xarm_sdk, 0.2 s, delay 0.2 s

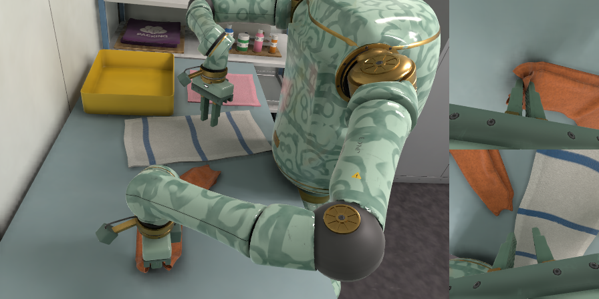R 340 -44 936, 0 2 -100, 66 -75 -1, 28. L 455 336 835, 1 -9 -100, 13 -99 9, 7. Base. Camera 413 751 1431, -13 -79 -60, -99 8 11
right.set_servo_cartesian([340.5, -43.8, 936.4, -179.3, -0.5, 41.4])
right.set_gripper_position(219)
left.set_servo_cartesian([454.9, 336.2, 835.5, 174.6, 0.0, 7.5])
left.set_gripper_position(52)
base.move(0.0, 0.0, 0.0)

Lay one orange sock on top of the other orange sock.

right.set_servo_cartesian([340.8, -43.8, 936.4, -179.3, -0.5, 41.4])
left.set_servo_cartesian([448.8, 303.5, 855.1, 175.9, -0.4, 4.7])
